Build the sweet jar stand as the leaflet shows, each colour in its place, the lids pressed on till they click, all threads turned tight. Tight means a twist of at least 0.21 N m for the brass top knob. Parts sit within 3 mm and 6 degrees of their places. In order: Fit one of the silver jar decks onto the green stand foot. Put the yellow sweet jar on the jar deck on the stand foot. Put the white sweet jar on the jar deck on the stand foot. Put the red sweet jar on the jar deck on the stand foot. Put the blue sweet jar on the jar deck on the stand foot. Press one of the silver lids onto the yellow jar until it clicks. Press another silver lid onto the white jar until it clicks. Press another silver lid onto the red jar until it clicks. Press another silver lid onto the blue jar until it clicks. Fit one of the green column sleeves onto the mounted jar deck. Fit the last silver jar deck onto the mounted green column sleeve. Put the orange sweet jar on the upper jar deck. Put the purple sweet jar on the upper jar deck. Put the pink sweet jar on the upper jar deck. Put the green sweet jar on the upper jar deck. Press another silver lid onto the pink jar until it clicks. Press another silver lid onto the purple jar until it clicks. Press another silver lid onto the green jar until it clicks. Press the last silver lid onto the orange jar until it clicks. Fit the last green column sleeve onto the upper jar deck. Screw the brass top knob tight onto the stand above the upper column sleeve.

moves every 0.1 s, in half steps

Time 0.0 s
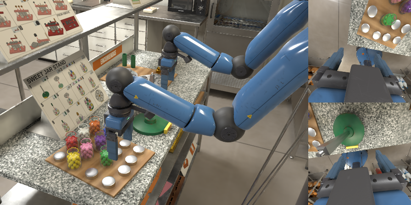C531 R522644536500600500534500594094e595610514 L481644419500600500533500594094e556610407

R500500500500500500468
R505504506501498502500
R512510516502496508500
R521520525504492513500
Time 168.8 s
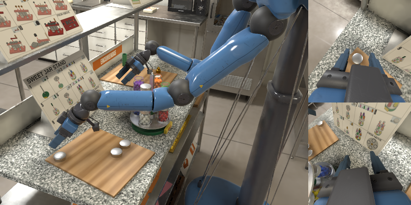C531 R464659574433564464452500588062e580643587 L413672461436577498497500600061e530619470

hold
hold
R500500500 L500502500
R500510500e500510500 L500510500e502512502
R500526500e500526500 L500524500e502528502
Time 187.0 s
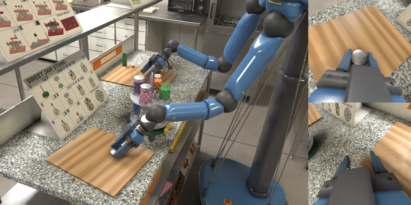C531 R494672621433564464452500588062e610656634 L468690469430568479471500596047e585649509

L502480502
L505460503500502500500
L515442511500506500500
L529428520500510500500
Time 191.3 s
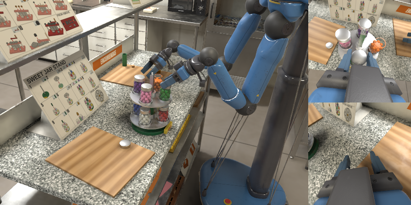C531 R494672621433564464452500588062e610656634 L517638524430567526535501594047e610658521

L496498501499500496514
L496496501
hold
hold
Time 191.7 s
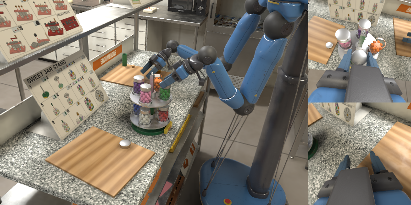C531 R494672621433564464452500588062e610656634 L516638524432568526535500594047e608658520

hold
hold
L502496500
L502480500
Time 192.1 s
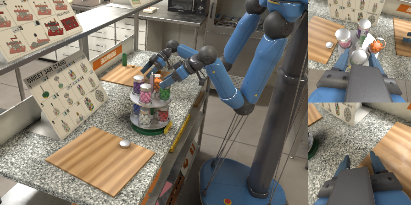C531 R494672621433564464452500588062e610656634 L517637524431568526535500594061e608658520

L501464496
L499458486500498500500
L496462472500496500500
L487476452500492500500
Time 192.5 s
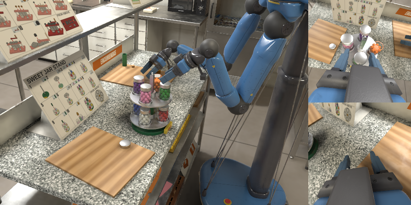C531 R494672621433564464452500588062e610656634 L516629521431568525534500594061e600656518

L479492435502488500500
L470512421500484502500
L465532411500482502500
L463552418500482500500
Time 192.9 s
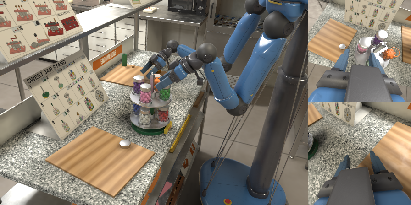C531 R494672621433564464452500588062e610656634 L510632504428567517523500597061e598655513

L459564429500482500500
L454574443498480500500
L449580456498480500500
L443582466498482500500
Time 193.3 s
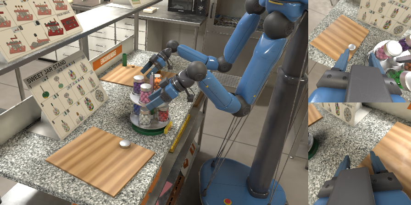C531 R494672621433564464452500588062e610656634 L501645492427568509511500599061e601656513

L440580469500482500500
L440580471500482500500
L439580475498482500500
L441578485498482500500
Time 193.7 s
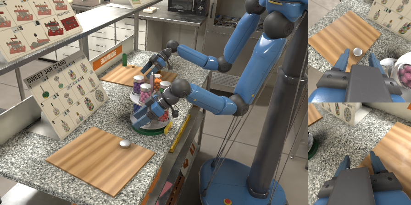C531 R494672621433564464452500588062e610656634 L488663485427568499498499600061e598655513

L445574494500482500500
L458562503500484500500
L473554506498488500500
L485540506
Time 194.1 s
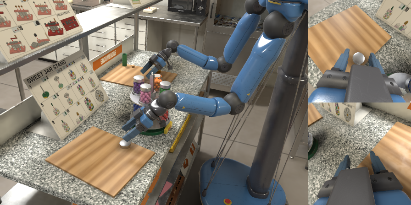C531 R494672621433564464452500588062e610656634 L477680483428568489485500599061e594654514

L495528503500498500500
L498514502
hold
hold
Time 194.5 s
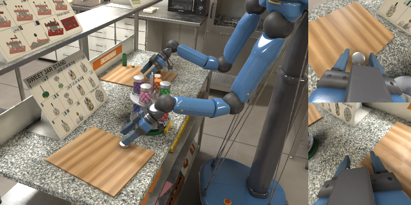C531 R494672621433564464452500588062e610656634 L476684484428568488484500599061e594654514

L500514500
L500528500
L500532500
L500524500
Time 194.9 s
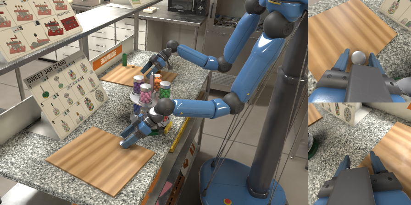C531 R494672621433564464452500588062e610656634 L476689484428568488484500599061e594654515

L500514502
hold
hold
L502498500500500500460
L502498500500500500460
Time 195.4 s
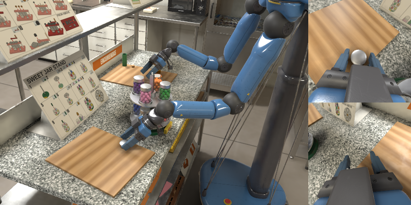C531 R494672621433564464452500588062e610656634 L476690484428568488484500599061e595654515

L500500498500500500460
hold
L500498500500500500460
L500498502500500500490
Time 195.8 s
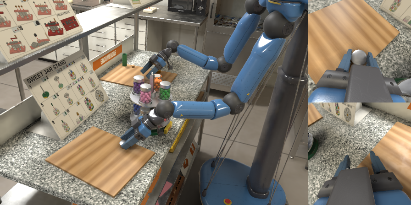C531 R494672621433564464452500588062e610656634 L476691484428568488484500599047e594654515

L500496502500500500490
L500482500500500500490
L500462498
L500438498500504500500
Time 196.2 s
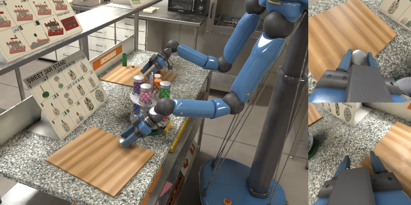C531 R494672621433564464452500588062e610656634 L476686484428568488484500599047e594654515

L500418500500510500500
L497406503500514500500
L495402507500516500500
L498400517500518500500
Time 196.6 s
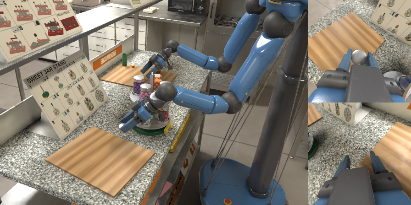C531 R494672621433564464452500588062e610656634 L475666485427568495493500600047e590652512

L500402527500518500500
L501406541500516500500
L504412552500514500500
L506420562500514500500
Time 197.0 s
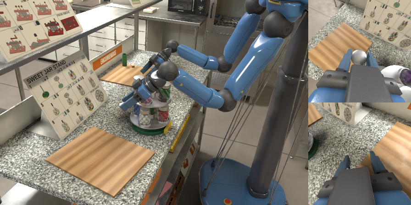C531 R494672621433564464452500588062e610656634 L475646493427568504505500600047e583648511

L510428572500514500500
L514438581500514500500
L518446586502514500500
L524454589502512500500
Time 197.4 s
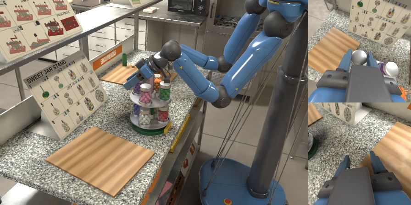C531 R494672621433564464452500588062e610656634 L479631510428568511516500599047e578646515

L529460590500512500500
L535468590500512500500
L541474589500512500500
L552482583500512500500
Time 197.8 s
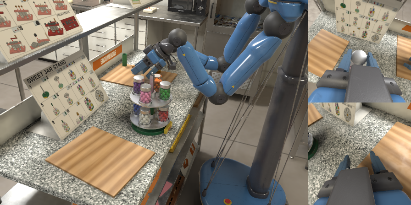C531 R494672621433564464452500588062e610656634 L486624531429568518524501597047e578646522

L562490572502512500500
L568502556502512498500
L570514539500510498500
L563524523500508500500
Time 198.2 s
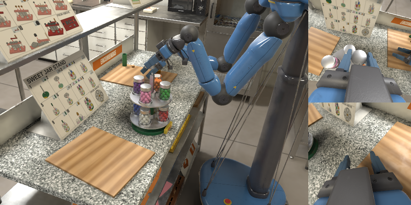C531 R494672621433564464452500588062e610656634 L501624544431568523532500595047e586651527

L548530512500506500500
L528530506500504500500
L513524501
L504514499
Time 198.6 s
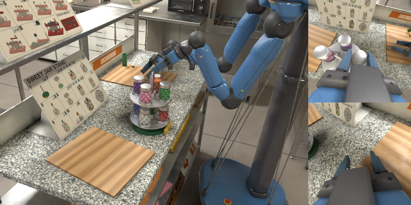C531 R494672621433564464452500588062e610656634 L508630545431568526535500594047e595655527

hold
hold
hold
L500508500
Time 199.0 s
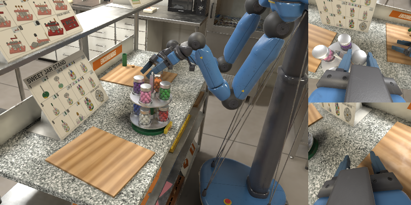C531 R494672621433564464452500588062e610656634 L508631545431568526535500594047e596655527

L500518500
L500522500
L500522500
L500520500
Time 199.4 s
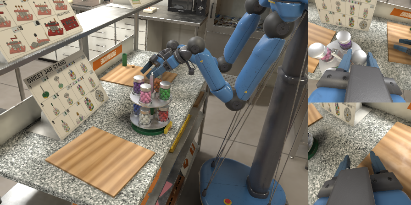C531 R494672621433564464452500588062e610656634 L508636545431568526535500594047e600656526

L502520500
L502520500
L500518500
L500518498
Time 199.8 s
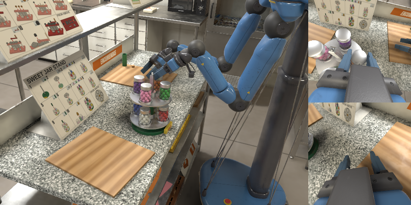C531 R494672622433564464452500588062e610656634 L508638546430567526535501594047e603657526

hold
hold
L497504497
L497498497501502494514
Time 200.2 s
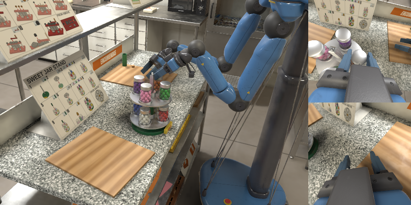C531 R494672622433564464452500588062e610656635 L508638545431568526536500593047e603657526

L498496498
L500496500500500500500
L502498500
R501498504500500500488 L502496502
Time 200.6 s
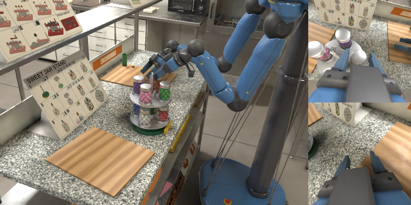C531 R494672621433564464452500588062e610656634 L508638545432568526536500593061e602657526

R496498517500506500500 L502482502
R487498534498512500500 L502466502
R479496554498516502500 L505458505500500502500
R476496573500522502500 L511458514501500504500
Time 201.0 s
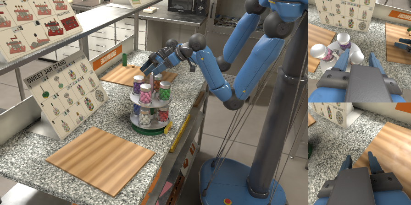C531 R491671631429563470461500592050e609655636 L509630546431567527536500593061e598655526

R472494586500526502500 L515468531504500509500
R470492593498530502500 L517482547506502515500
R468492595499530504500 L520494561506502517500
R468492595501530504500 L523502566508502519500
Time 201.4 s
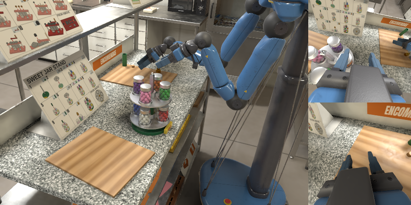C531 R484670651423562486482500598050e605654640 L513627558424558530537500593061e602657529

R468492595501530504500 L525516558508500519500
R468494595500530502500 L528528541508500517500
R470494595500530502500 L530544522506502517500
R470492595501530504500 L534560507506500517500
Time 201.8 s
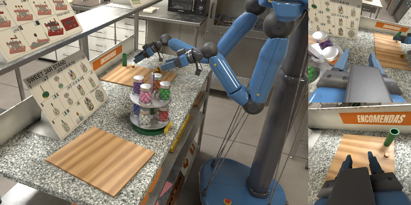C531 R477669670420560502502500600050e598650645 L518633565418548532537500593061e622660526

R470492595501530504500 L540574495507500515500
R472492593501530504500 L541578489507500515500
R475494588500528502500 L538578485506500515500
R475496580500526502500 L538576485506500515500
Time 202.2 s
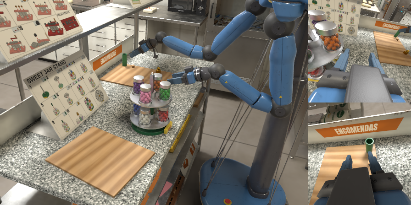C531 R470667693422558521526501596050e591645650 L528653563413535534537500593061e648657516

R473500563502520502500 L532566489506500515500
R476504547502514502500 L526554490505500511500
R480508527500508500500 L521540491504500507500
R485510514500504500500 L515530494503500505500
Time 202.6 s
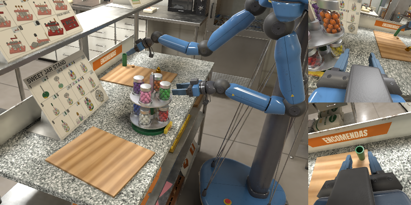C531 R465669702423558529535500594050e584639654 L534664561411527535537500593061e660652511

R491504506 L508516498
L502504500500500502500
hold
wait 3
R498500500
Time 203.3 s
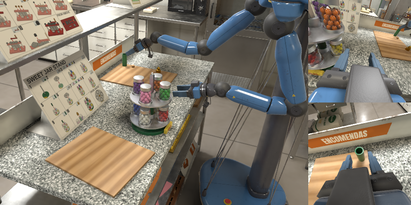C531 R465669703423557529536500593050e583638655 L534665561410526535537500593061e661652510

hold
hold
hold
R489508505
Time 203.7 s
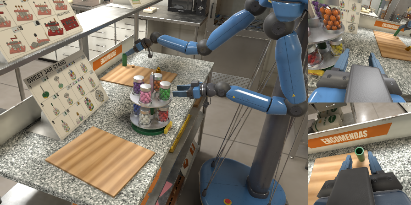C531 R464669703423557529536500593050e583638655 L534665561410526535537500593061e661652510

R477516509
R472520511
R472522511
R475520508
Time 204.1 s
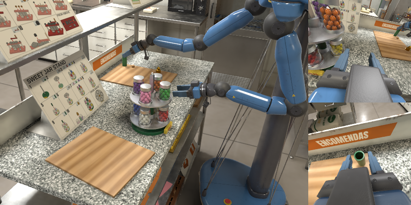C531 R458674705423557529536500593050e577632657 L534665561410526535537500593061e661652510

R481514506
R491506504
hold
hold
R500500500500500500460
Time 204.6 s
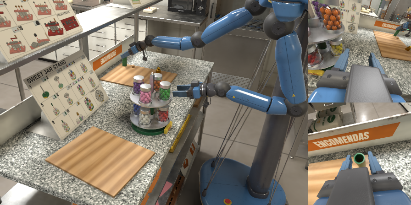C531 R456675706423557529536500593050e573628658 L534665561410526535537500593061e661652510

R500500500500500500460
R500498500500500500460
R500498500500500500460
hold
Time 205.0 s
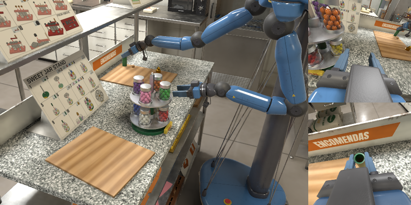C531 R456676706423557529536500593031e573627659 L534665561410526535537500593061e661652510

hold
R500496500
R500482500
R502464498
R504452491
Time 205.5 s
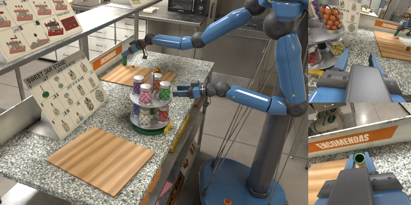C531 R456672706424557529536500593031e574628658 L534665561410526535537500593061e661652510

R506448480500496500500
R511448457500492500500
R514450435500488500500
R520456417500484500500
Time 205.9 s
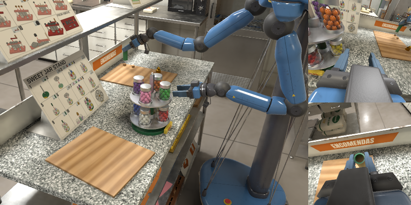C531 R458661697422558525530500595031e578634654 L534665561410526535537500593061e661652510

R522460407500482502500
R523466404500482502500
R523468402500480500500
R523468402498480500500
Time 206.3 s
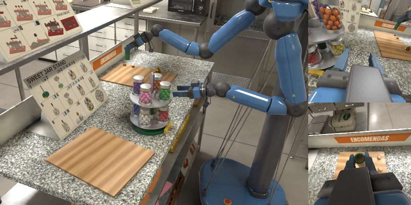C531 R463652676419557514517500599031e585641647 L534665561410526535537500593061e661652510

R523466402498480500500
R523466402500482500500
R523466402500482500500
R523466402500480500500
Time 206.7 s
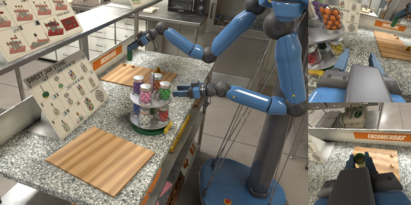C531 R469645655418557503503500600031e588645640 L534665561410526535537500593061e661652510

R523464402500480500500
R523466402500482500500
R525468402500482500500
R525466402500480500500
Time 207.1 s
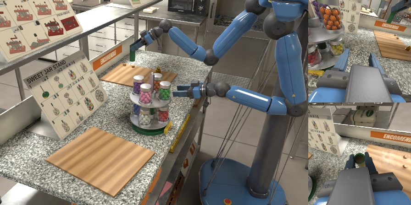C531 R474637633418557491489499599031e590646634 L534665561410526535537500593061e661652510

R525466404498480500500
R523466404498482500500
R525466402500482500500
R525466402500480500500
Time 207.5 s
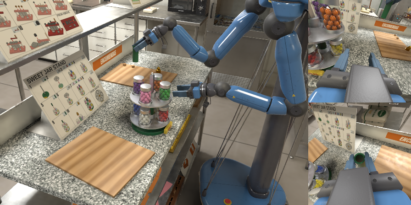C531 R479631614420557481477500597031e589646628 L534665561410526535537500593061e661652510

R525468404500480500500
R525468404500482500500
R527468404500482500500
R527466404500480500500
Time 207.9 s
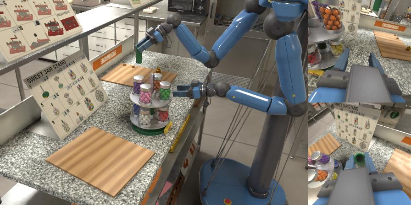C531 R486623590424557469461499592031e587644621 L534665561410526535537500593061e661652510

R525468404500480500500
R525468404500482498500
R527468404498482498500
R527466404498480500500
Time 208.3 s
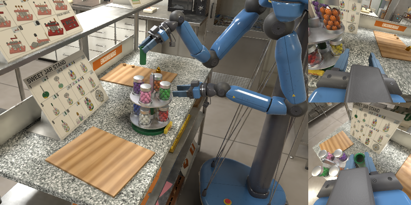C531 R491616568430558458449500586031e584640612 L534665561410526535537500593061e661652510

R527466404500480500500
R528466405500482500500
R528468405500482500500
R527470410500482500500
